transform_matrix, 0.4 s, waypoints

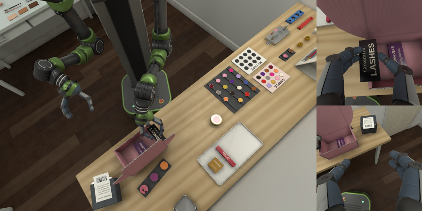R 470 -250 219, 76 11 -64, 14 -99 0, 92, tips 0 -55 146, 12 54 146, -12 54 146. L 614 86 115, 58 33 -74, 35 -93 -14, 38, tips 0 28 146, 12 -24 146, -12 -29 147. Base. Camera 821 146 941, -40 -3 -92, 15 98 -10
right matrix: 0.635 0.136 0.760 0.470 0.085 -0.991 0.106 -0.250 0.767 -0.002 -0.641 0.219; gripper: 0.092; thumb: 0.000 -0.055 0.146; index: 0.012 0.054 0.146; middle: -0.012 0.054 0.146
left matrix: 0.736 0.351 0.579 0.614 0.179 -0.926 0.334 0.086 0.653 -0.142 -0.744 0.115; gripper: 0.038; thumb: 0.000 0.028 0.146; index: 0.012 -0.024 0.146; middle: -0.012 -0.029 0.147
base: 0.000 0.000 0.000

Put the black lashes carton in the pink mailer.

right matrix: 0.635 0.136 0.760 0.470 0.086 -0.991 0.106 -0.250 0.768 -0.002 -0.641 0.219; thumb: 0.000 -0.055 0.145
left matrix: 0.729 0.368 0.577 0.662 0.194 -0.920 0.341 0.012 0.657 -0.137 -0.742 0.108; gripper: 0.022; thumb: 0.000 0.023 0.145; index: 0.012 -0.023 0.146; middle: -0.012 -0.021 0.145
